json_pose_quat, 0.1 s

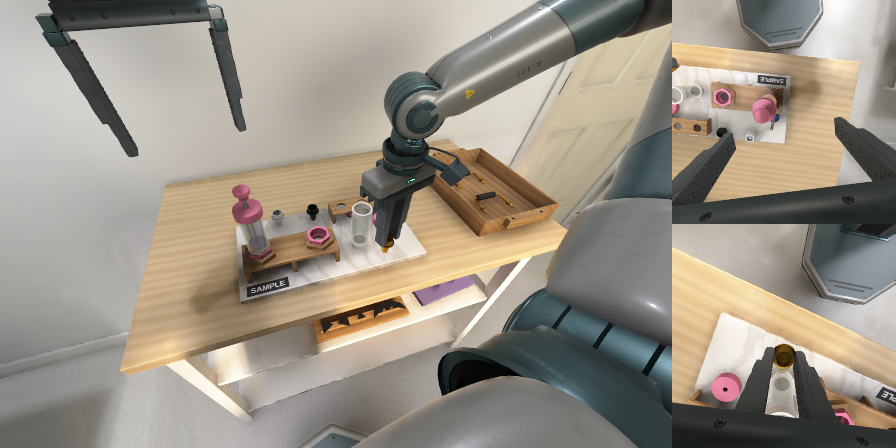R 383 -324 997, 0 -1 -100, -4 100 -1, 25. L 520 -48 1230, 0 0 -100, 0 100 0, 128. Base. Camera 124 -44 1393, 61 -37 -70, -52 -86 0
{"right": {"position": [0.383, -0.324, 0.997], "rotation": [0.002, -0.020, 1.000, -0.004], "gripper": 0.025}, "left": {"position": [0.520, -0.048, 1.230], "rotation": [0.001, 0.001, -1.000, -0.001], "gripper": 0.128}, "base": [0.000, 0.000, 0.000]}

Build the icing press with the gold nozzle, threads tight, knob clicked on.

{"right": {"position": [0.396, -0.276, 1.017], "rotation": [0.001, -0.051, 0.999, 0.003], "gripper": 0.022}, "left": {"position": [0.521, -0.049, 1.230], "rotation": [0.000, 0.001, -1.000, 0.000]}}
